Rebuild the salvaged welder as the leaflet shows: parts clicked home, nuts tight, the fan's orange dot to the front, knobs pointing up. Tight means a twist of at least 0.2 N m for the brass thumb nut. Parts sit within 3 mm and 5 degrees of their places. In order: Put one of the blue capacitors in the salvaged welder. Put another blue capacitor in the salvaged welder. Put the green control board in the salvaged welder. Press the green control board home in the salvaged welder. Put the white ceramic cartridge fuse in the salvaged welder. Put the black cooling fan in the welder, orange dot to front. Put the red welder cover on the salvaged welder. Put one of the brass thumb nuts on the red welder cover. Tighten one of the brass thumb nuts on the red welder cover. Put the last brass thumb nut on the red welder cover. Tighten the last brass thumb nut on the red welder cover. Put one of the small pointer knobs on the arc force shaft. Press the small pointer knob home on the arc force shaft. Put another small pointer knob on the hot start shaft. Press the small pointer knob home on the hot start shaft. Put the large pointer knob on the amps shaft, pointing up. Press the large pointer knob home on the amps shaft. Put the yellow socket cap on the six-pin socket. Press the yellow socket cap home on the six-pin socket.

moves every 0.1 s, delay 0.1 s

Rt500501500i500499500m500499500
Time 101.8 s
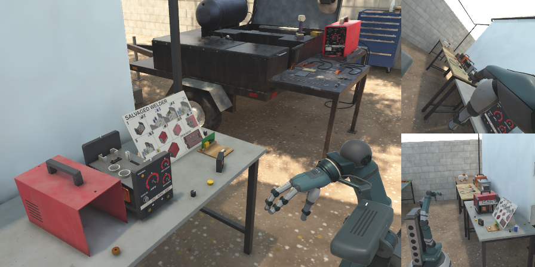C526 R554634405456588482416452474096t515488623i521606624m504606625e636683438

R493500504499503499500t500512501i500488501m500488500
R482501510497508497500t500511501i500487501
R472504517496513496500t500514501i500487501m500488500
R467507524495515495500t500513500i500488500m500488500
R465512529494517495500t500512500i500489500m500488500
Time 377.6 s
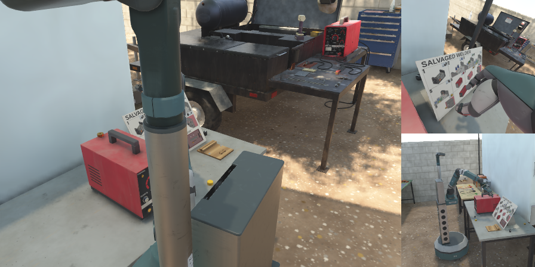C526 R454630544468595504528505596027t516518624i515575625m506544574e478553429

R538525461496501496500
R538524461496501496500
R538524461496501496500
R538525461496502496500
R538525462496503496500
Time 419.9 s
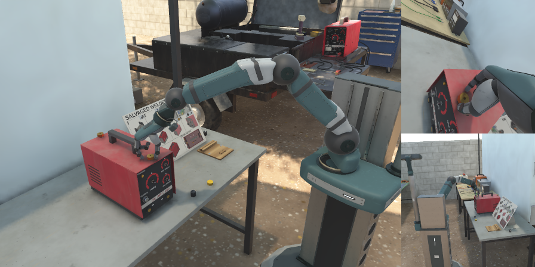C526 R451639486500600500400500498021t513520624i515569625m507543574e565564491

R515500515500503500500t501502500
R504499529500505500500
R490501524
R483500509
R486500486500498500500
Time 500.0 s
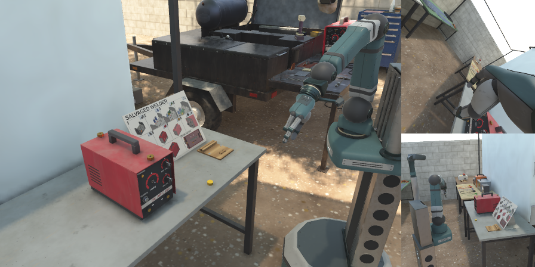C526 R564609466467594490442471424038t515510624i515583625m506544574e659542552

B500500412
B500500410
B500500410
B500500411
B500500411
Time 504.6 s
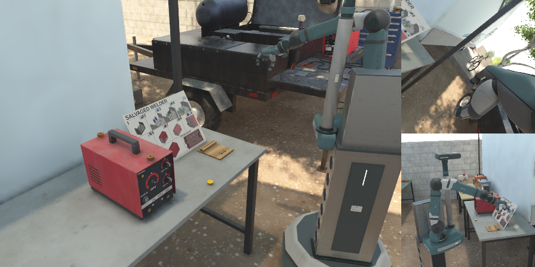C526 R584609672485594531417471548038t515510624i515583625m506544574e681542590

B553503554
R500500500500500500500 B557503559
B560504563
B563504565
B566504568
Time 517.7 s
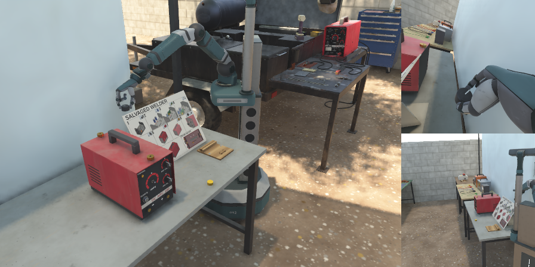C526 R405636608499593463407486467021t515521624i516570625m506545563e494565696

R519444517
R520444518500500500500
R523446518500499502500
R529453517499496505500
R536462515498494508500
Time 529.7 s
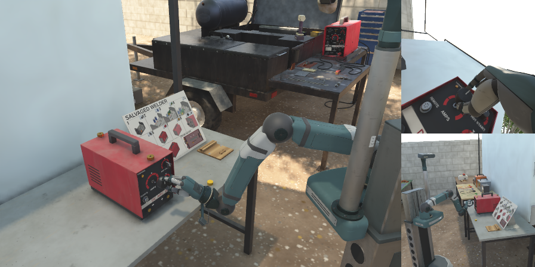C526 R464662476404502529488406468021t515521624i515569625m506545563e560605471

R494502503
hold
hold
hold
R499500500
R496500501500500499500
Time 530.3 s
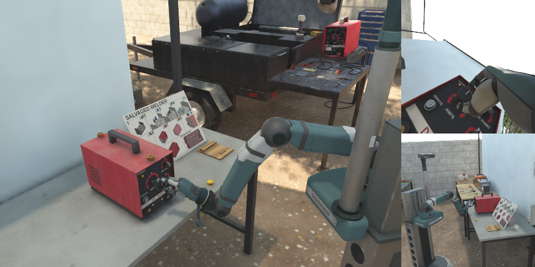C526 R462662476404501529489406468021t515521624i515569625m506545563e559609472

R495500502
R496500503
R496500503501501500500
R496499503
R496499503
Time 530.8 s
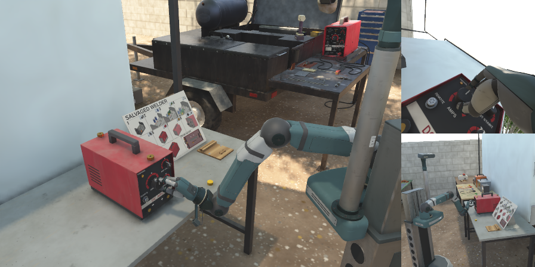C526 R459663478405502530488406468021t515521624i515569625m506545563e559610472

R496500504
R496500504500500500500t503518496
R496500504
R496500503500500500500
R496500504
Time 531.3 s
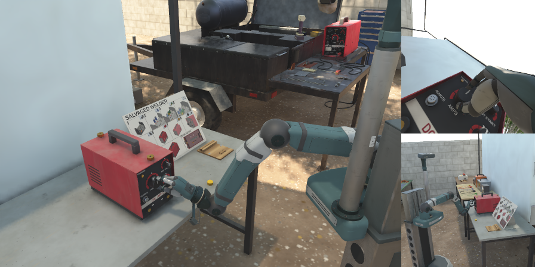C526 R457663479405502531488406468021t516521624i515569625m506545563e559611473

R500500500
hold
hold
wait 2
Rt500519496
hold
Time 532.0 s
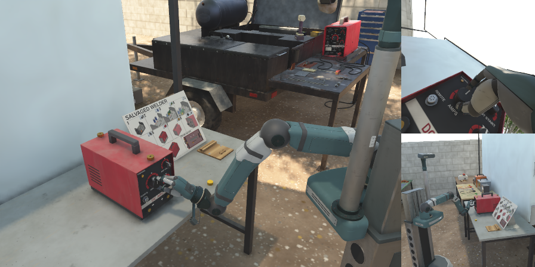C526 R458663479405502531488406468021t516521624i515569625m506545563e559611473

R500500501501501499500
R500500500503502498500t500516497i502485496
Rt500507499i501494499
Rt500499500i500501500
Rt501497500i500503500
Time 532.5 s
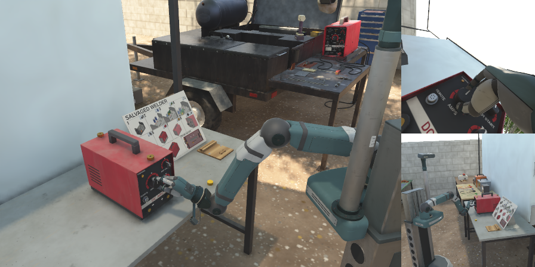C526 R458663479405503532486407466022t515520624i515569625m506545563e559611473

Rt501495500i500504500
Rt500492500i500509500m500499504
Rt500495500m500499507
Rt499498500m500498507
Rt500501500m500500506
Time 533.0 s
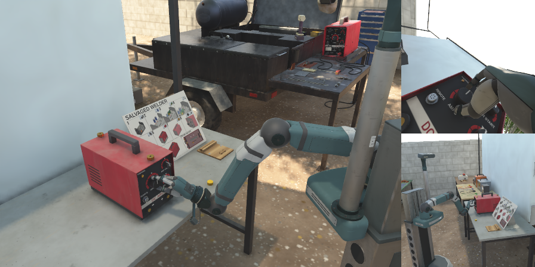C526 R457663479405503532486407466033t515513624i515578625m506544567e559611473

Rm500500505
hold
hold
R501500499
R503500498501500500500
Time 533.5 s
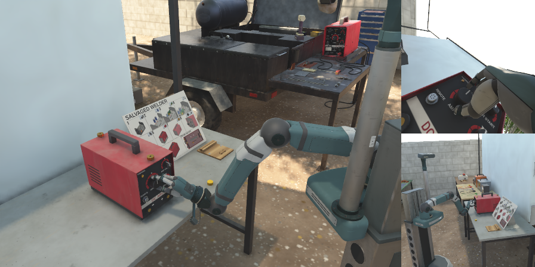C526 R458663479405503532486407466033t515514624i515580625m506543574e559611473

R506499496
R509500493503501501500
R511501492505502503500
R510502493506502504500
R508502495506503504500
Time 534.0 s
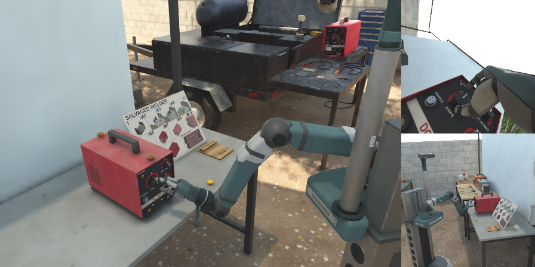C526 R462663476406498534487409461033t515514624i515580625m506543574e559610471

R507502496507504505500
R507503496508505505500
R506503496507504505500
R505501497505503504500
R503501498503502502500
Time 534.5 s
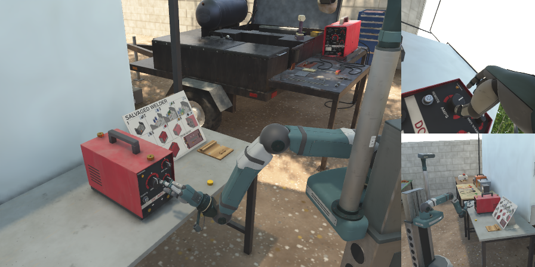C526 R465664474409486540492414451033t515514624i515580625m506543574e558614470

hold
hold
hold
Rt509505501i501507500m500500504
Rt536523496i502524497m499505524
Rt552545482i506549484m497543550
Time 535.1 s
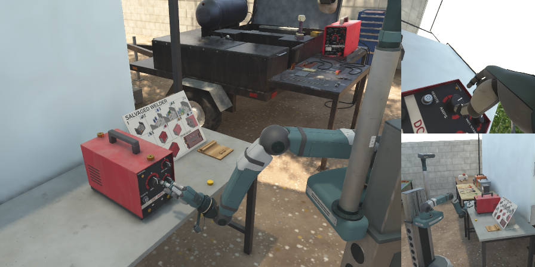C526 R466664474410484541492414449032t520516625i515584625m507543577e558615469

Rt544563464i508549478m495596533
Rt509569454i509535479m498598506
R501500500t488551464m503565482
Rt486526481i504508492
Rt492505498i499497504
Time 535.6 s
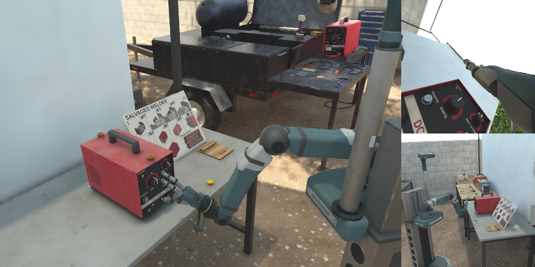C526 R466664474410484541492414449028t563600576i525639602m503645610e558615469

Rt497489509i492470521m500474514
Rt491474514i490436529m500421510
Rt480462510i493424519m502401473
Rt468455498i499442504m502428453
Rt473465493i501470497m502472457
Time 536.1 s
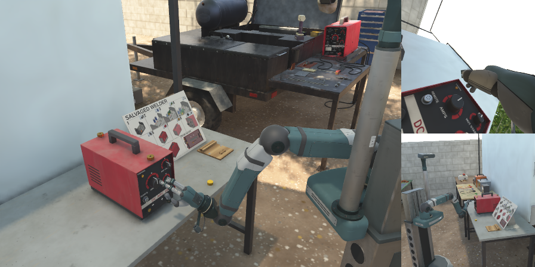C526 R466664474410484541492414449000t544573588i516572629m505555604e558615469

Ri501489498
Rt494493497i500496499
Rt497497498i500495499
R499500501t498498499i500494498
R497500502
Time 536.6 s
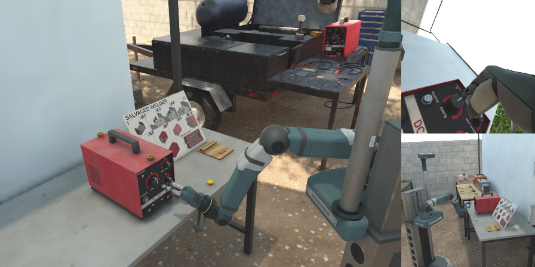C526 R466664474410484541492414449000t523546581i517552626m506543575e558615469

R496500503500501500500
R495499503i500502501
R496499503i500502501
R496500504
R496500504500501500500
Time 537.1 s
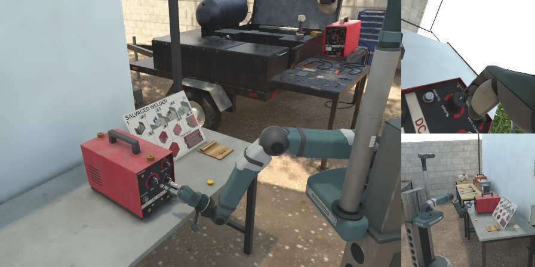C526 R464664475410484541492414449000t521544580i517548624m506543575e558616470

R496500504
R496500504
R495500504
R495500503500501500500
R496500503
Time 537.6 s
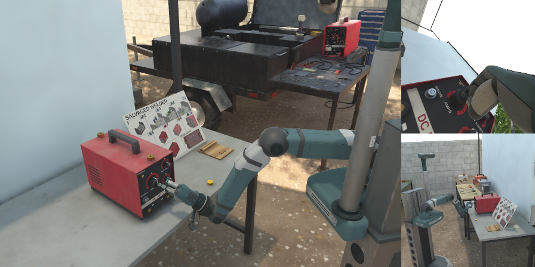C526 R461664477411484542491414449000t521544580i518547624m506543575e557618471

R495499504
R493500505
R491500507500501500500i499501500
R490500507
R489500509i499502501
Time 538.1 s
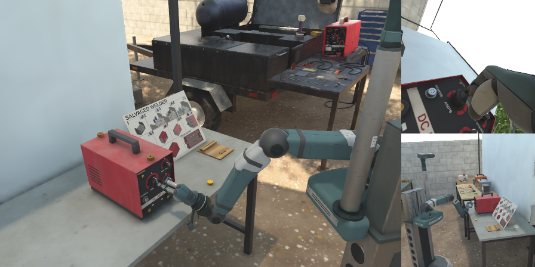C526 R461664478411484543491415449000t521544580i518547624m506543575e557619471

R487501511i500501500
R498501502i499502501 B500500500
Ri499503501
Ri499503501
Ri499500500
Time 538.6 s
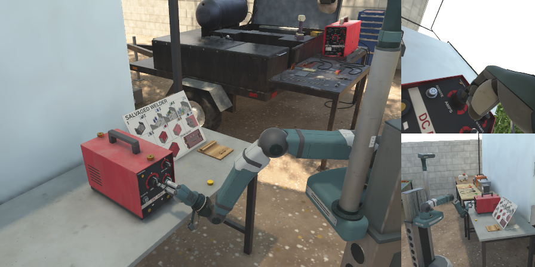C526 R461664478411484543491415449000t521544580i517548625m506543575e557618471

hold
hold
R501499501500500500500
R504499499
R509499494500499500500i500501500
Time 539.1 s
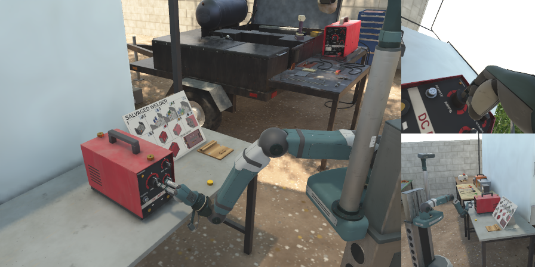C526 R461664478411484543491415449000t521544580i517548625m506543575e557618471

R513499490i500499500
R516500488500498500500
R517500488500498500500
R511499492
R504500496
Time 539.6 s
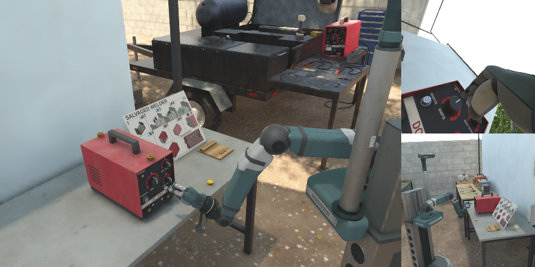C526 R468664472410484540492415448000t521544580i517547624m506543575e558614469

hold
R500500500
hold
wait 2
R501500499
hold
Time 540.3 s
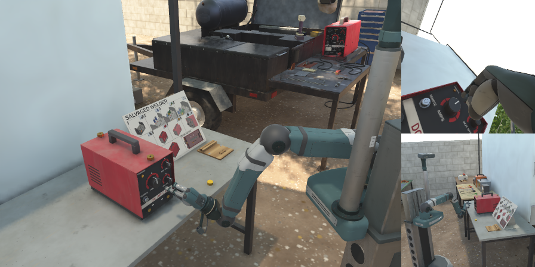C526 R469664472410484540492415448000t521544580i517547624m506543575e558614468

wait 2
Rt500500502i499503501
Rt499499517i498518504
Rt497482538i497538504
Rt495454540i499549499
Rt496449526i500541496
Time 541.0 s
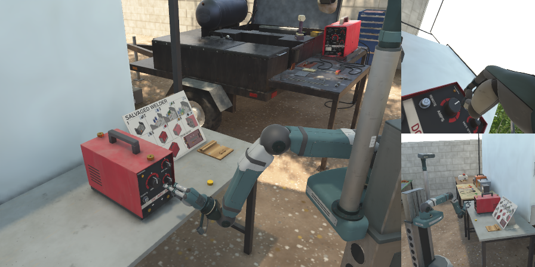C526 R469664472410484540492415448000t520542598i515565628m506543575e558614468

Rt498462507
Rt499481498
hold
hold
hold
R505501507496499495500t500515501i500488501
